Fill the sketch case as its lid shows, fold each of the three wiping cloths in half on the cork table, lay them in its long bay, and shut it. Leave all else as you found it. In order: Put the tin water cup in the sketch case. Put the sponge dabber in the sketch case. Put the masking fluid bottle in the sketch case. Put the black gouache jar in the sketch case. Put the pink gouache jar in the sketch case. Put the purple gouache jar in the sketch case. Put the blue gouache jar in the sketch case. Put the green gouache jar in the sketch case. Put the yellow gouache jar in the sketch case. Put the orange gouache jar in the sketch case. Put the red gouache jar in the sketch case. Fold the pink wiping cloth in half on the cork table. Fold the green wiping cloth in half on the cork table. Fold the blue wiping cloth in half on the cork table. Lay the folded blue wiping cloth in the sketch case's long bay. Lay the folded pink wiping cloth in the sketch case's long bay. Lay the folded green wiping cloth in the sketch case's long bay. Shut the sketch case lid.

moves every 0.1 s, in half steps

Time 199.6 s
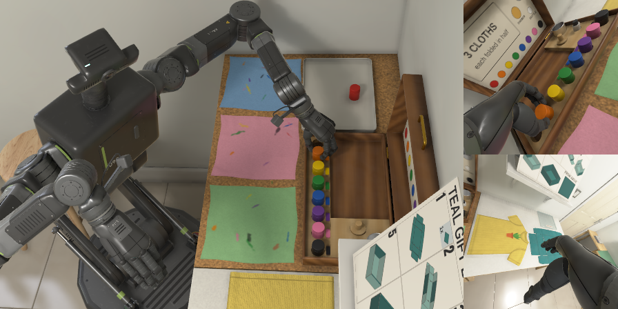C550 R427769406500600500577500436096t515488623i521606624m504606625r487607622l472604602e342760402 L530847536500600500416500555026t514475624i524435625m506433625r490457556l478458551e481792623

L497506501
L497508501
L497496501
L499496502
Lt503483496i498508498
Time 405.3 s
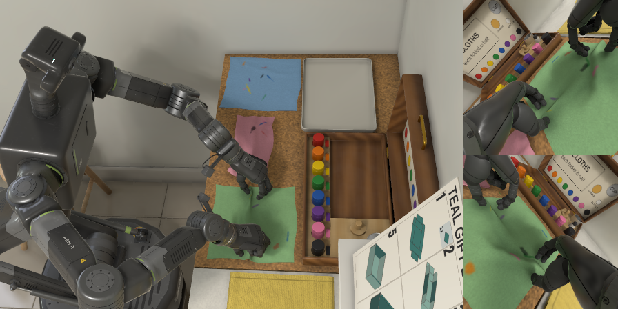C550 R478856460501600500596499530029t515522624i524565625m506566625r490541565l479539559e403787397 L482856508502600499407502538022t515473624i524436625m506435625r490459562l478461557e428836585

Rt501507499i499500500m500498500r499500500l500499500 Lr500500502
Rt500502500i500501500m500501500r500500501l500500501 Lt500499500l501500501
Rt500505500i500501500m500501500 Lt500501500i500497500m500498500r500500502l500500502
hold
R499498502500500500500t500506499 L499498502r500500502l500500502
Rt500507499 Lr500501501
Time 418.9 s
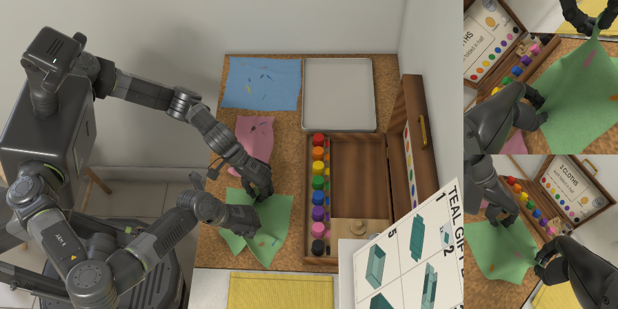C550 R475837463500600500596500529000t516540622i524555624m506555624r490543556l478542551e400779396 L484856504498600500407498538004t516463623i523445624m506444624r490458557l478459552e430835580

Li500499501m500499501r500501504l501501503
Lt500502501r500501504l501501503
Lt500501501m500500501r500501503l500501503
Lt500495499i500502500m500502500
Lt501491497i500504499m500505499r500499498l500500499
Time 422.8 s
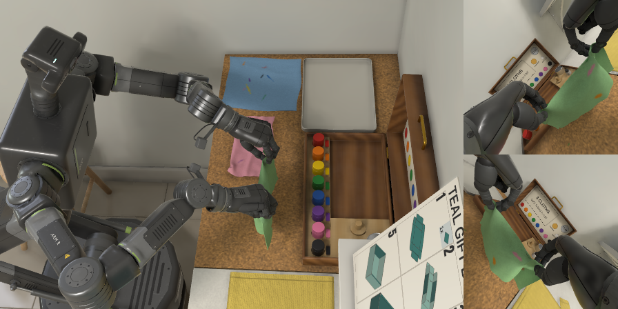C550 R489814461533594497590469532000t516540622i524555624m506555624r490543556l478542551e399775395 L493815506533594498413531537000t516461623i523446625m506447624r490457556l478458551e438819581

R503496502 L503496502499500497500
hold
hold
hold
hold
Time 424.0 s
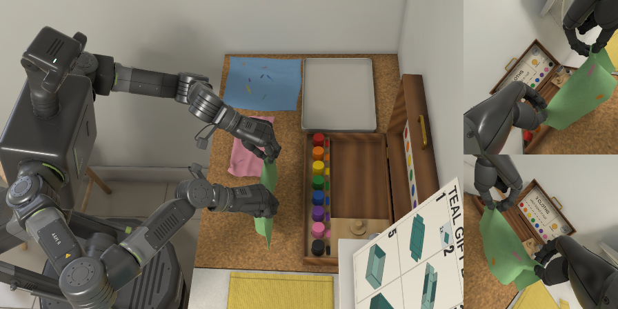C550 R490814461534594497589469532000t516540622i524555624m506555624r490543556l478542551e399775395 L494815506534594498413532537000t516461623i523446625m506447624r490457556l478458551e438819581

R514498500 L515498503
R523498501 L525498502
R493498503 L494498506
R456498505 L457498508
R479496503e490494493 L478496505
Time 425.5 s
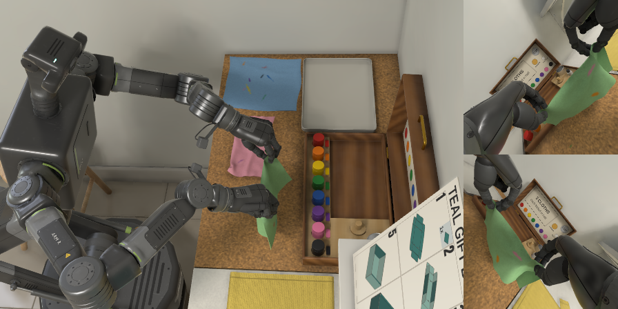C550 R490814461534594497589469532000t516540622i524555624m506555624r490543556l478542551e399775396 L494815507534594498413532537000t516461623i523446625m506447624r490457556l478458551e438820581

hold
L499498502
hold
hold
hold
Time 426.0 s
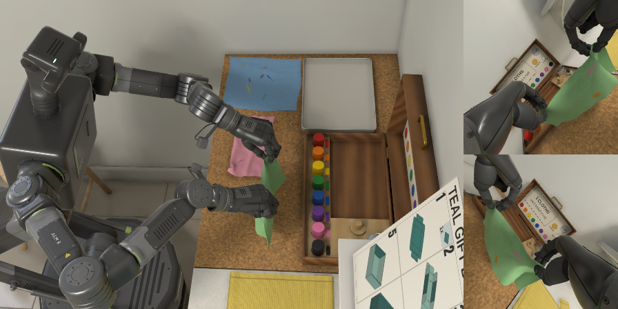C550 R490814461534594497589469532000t516540622i524555624m506555624r490543556l478542551e399775395 L494815507534594498413532537000t516461623i523446625m506447624r490457556l478458551e438820581

hold
hold
hold
hold
hold
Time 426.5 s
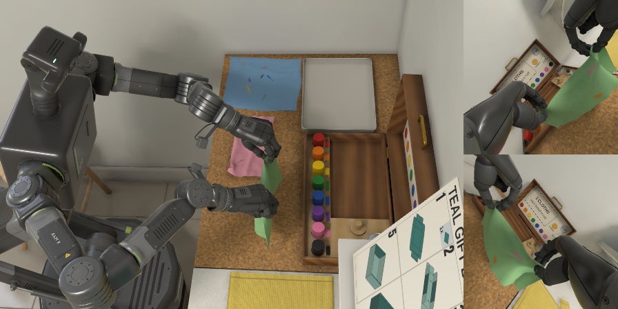C550 R490814461534594497589469532000t516540622i524555624m506555624r490543556l478542551e399775395 L494815507534594498413532537000t516461623i523446625m506447624r490457556l478458551e438820581

hold
hold
hold
hold
hold
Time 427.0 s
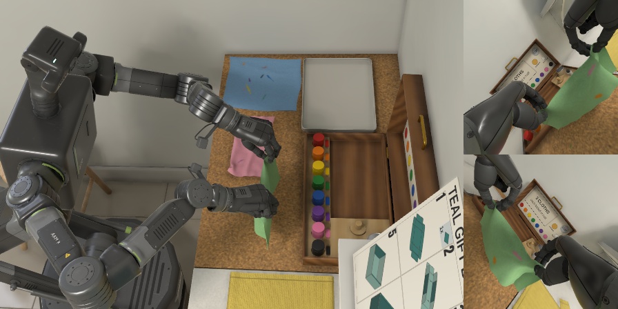C550 R490814461534594497589469532000t516540622i524555624m506555624r490543556l478542551e399775395 L494815507534594498413532537000t516461623i523446625m506447624r490457556l478458551e438820581

hold
hold
hold
hold
hold
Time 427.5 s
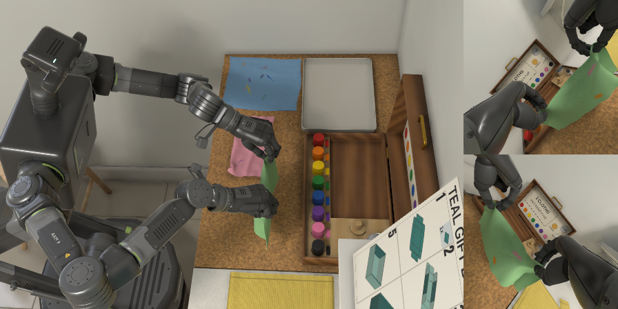C550 R490814461534594497589469532000t516540622i524555624m506555624r490543556l478542551e399775395 L494815507534594498413532537000t516461623i523446625m506447624r490457556l478458551e438820581

hold
hold
hold
hold
hold
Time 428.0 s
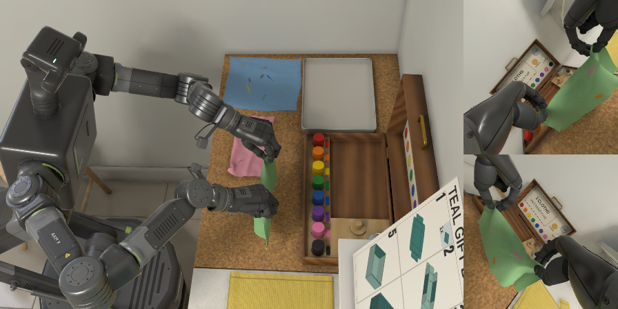C550 R490814461534594497589469532000t516540622i524555624m506555624r490543556l478542551e399775395 L494815507534594498413532537000t516461623i523446625m506447624r490457556l478458551e438820581

hold
hold
hold
hold
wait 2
R502500501 L502500501
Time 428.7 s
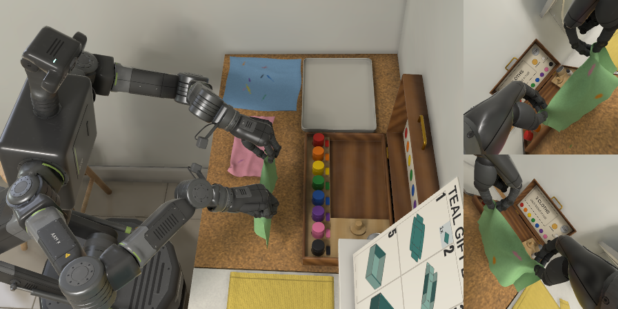C550 R490814461534594497589469532000t516540622i524555624m506555624r490543556l478542551e399775395 L494815507534594498413532537000t516461623i523446625m506447624r490457556l478458551e438820581

R504504501 L504504501
R509512501499498497500 L509510501499502497500e499502509
R511516502 L513516502
R513522502498500496500 L517522504498500496500
R516526501499500494500 L516526501498500496500
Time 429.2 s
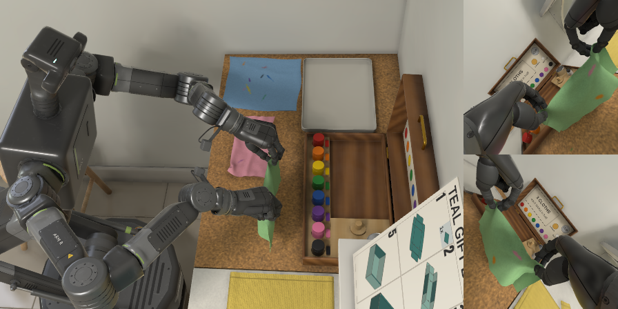C550 R492818461535594497589468533000t516540622i524555624m506555624r490543556l478542551e400777396 L497818507535594497414533538000t516461623i523446625m506447624r490457556l478458551e437821583

R514532500 L512530500498500496500
R509534501 L506532502498500496500
R498534503499500497500 L493534503
R486534503 L483534503499500497500
R476528504499500497500 L473528504
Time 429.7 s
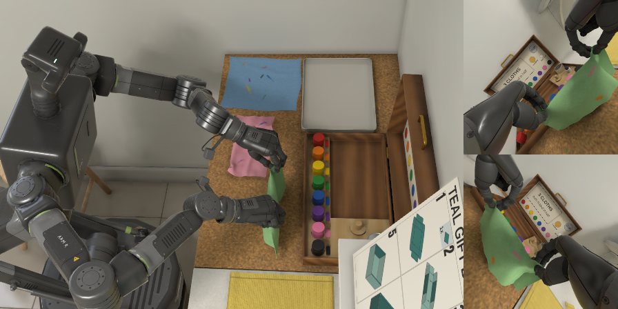C550 R494826461537593497588466533000t516540622i524555624m506555624r490543556l478542551e401782396 L497826507537593496414536537000t516461623i523446625m506447624r490457556l478458551e434826584

R469524504499500497500 L469522504499500497500
R465518503501500496500 L463518505499500497500
R463518505501500496500 L463518505501500496500
R463516505 L463518505501500496500
R462520506499500497500 L463518505
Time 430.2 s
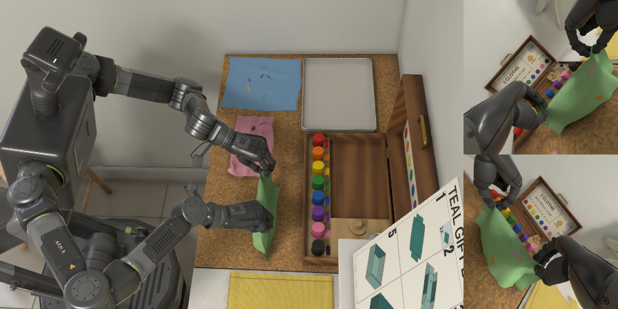C550 R486831461540592497587463533000t516540622i524555624m506555624r490543556l478542551e397786393 L490832507540592496416538537000t516461623i523446625m506447624r490457556l478458551e431832587

R463520505498500496500e485510490 L465520506499500497500
R463522505 L465520506499500497500
R463520505499500497500 L465520506499500497500
R463520505499500497500 L466520504499500497500e487516513
R466522504499500497500 L466522504499500497500e487516513
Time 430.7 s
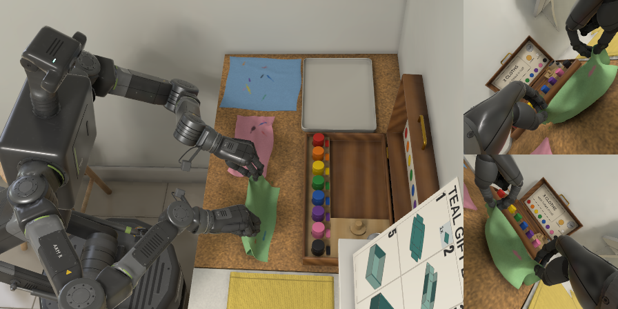C550 R478837462542591496586461533000t516540622i524555624m506555624r490543556l478542551e393789390 L482837508542591496417541537000t516461623i523446625m506447624r490457556l478458551e427836590

R468522505499500497500 L467524502501500496500e485516512
R469526504499500497500 L469524504
R471526505501500496500e481542492 L471526505499500497500
R474524507e474576495 L475522505499500497500
R480520506499498497500e467602500 L481520504499500497500
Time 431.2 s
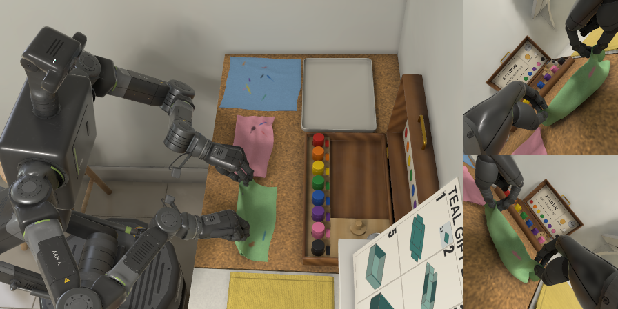C550 R471843463545589496585459534000t516540622i524555624m506555624r490543556l478542551e389798389 L475843509544589496418543537000t516461623i523446625m506447624r490457556l478458551e423840593

R483516503e461618508 L484516502499500497500
R483518503499500497500e456628519 L482518502
R481518504e449636534 L482518502
R478520500e443636547 L479520503
R477522499500502500500e443620551 L476522504
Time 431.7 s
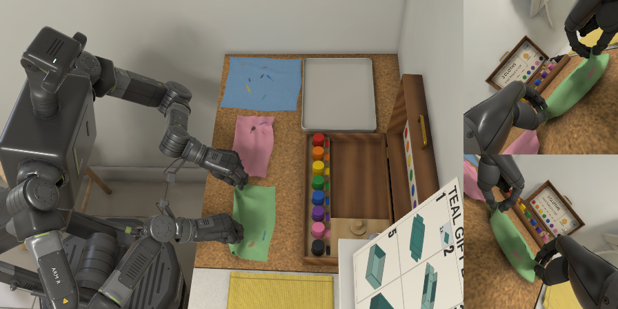C550 R467847464546589497584458534000t516540622i524555624m506555624r490543556l478542551e378827394 L471848509546589496418544537000t516461623i523446625m506447624r490457556l478458551e420843594

R475524498499502502500e447600551 L475522505499500502500
R477520502e460570543 L478518505501500503500
R482516502501500503500e470548531 L481516504
R486512503501500503500e481528521 L486510503501500503500
R490506501e488518514 L490508501
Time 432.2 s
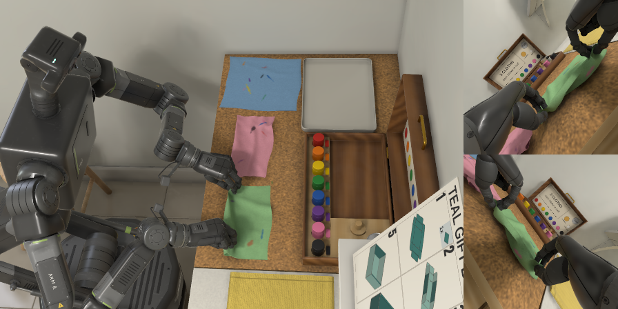C550 R463852463544590497585459534000t516540622i524555624m506555624r490543556l478542551e369844403 L467852510544590496417542537000t516461623i523446625m506447624r490457556l478458551e417846595

R492504502
R496500502
hold
hold
hold
R494498501e496508507 L494498501
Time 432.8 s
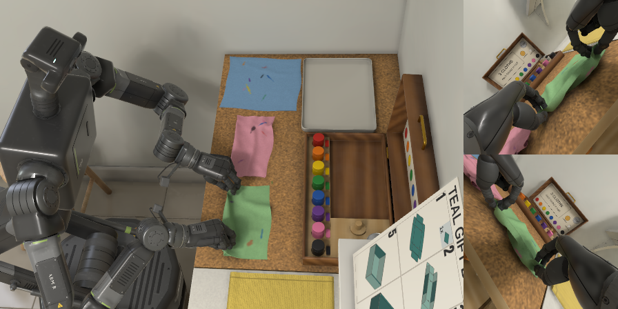C550 R462853463544590496585460534000t516540622i524555624m506555624r490543556l478542551e368845404 L466853509544590496417542537000t516461623i523446625m506447624r490457556l478458551e416846595

R492498502e490516515 L492498502
R486498503e482528527 L488498504
R483496503e480534535 L486496503
R482498505e476542544 L483498503
R481498504499502502500e477542550 L484498502
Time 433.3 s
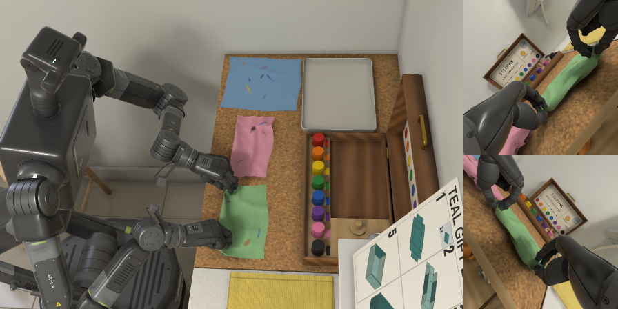C550 R459853464544590497585460534000t516540622i524555624m506555624r490543556l478542551e364851410 L464853510544590496417542537000t516461623i523446625m506447624r490457556l478458551e416847596

R482498505e477542554 L483498503500498500500
R482498502e477540554 L486498503
R486500503e479532546 L487498501
R490498501e485522533 L492498502
Re492512519
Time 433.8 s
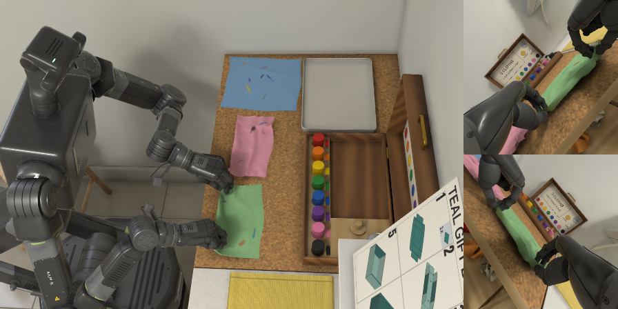C550 R456853464543590496586460533000t516540622i524555624m506555624r490543556l478542551e359859421 L461853510544590496417542536000t516461623i523446625m506447624r490457556l478458551e415847595

hold
hold
R496498502e503496492 Lt501492497m500503498
Rt500499500i500502500m500502499r500499502l500499501e504490483 L497498501t500498499i500499500m500498500r500501502l501501502
R496496502499500502500t499489502i500511502m501511501r500498507l501499503e507486478 L497498501501500503500t500509501i501489501m500488501r500502506
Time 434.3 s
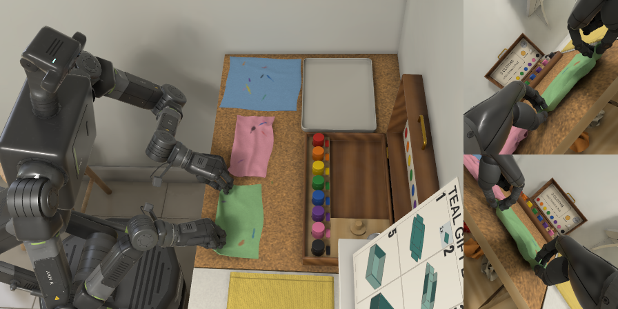C550 R456853464543590496586461533000t516540622i524555624m506555624r490542556l478542551e359859421 L461853510544590496417542536000t516461623i523446625m506446624r490457556l478458551e415847595

R497496501t499482502i500516501m501517501r500498506l501498507e508484477 L494496501t499517501i501483501m500482501r500501506l501503506
R496496502501500503500t499483502i500514501l501498506e507486478 L496496502501500503500t499517501i500484501m500484501r500502508l501502507
Ri500508500r500500502e507486478 Lr500501505
R496496502501500503500m500503500r500500502l500499502e507486478 L497496501501500503500
R494498501r500500502l500500502e507484478 Lr500500501
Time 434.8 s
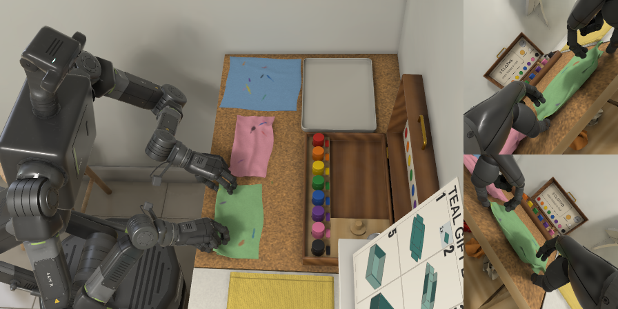C550 R455853464541591496586462533035t515522625i524572625m507572625r490540563l479539558e361856416 L460853510542591497416540537035t515478624i523428626m506428626r490460565l479461559e415847595

R494496501501500503500r500500502e507484478 L494496501501500503500r500500501l500500501
Rr500500502e507484478 L494498501501500503500
R496496502501500503500
R494498501e508484481 L496498502499500502500
R494496501501500503500e507482478 L496496502499500502500
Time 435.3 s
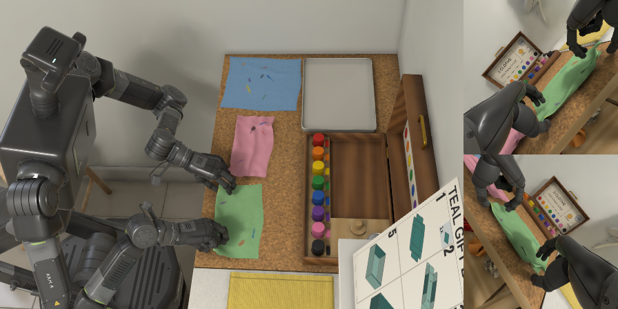C550 R454853464539592496587464533036t515521625i524572625m507572625r490540566l479539560e362853411 L459853510540592497415538537036t515479624i523428626m506428626r490460566l479461560e415847594

Re508480477 L496496502499500504500
R496496502e508482481 L496496499
R496496502501500503500e507482483 L496498502501500503500
R496496502e507482483 L496496502
Re507484486
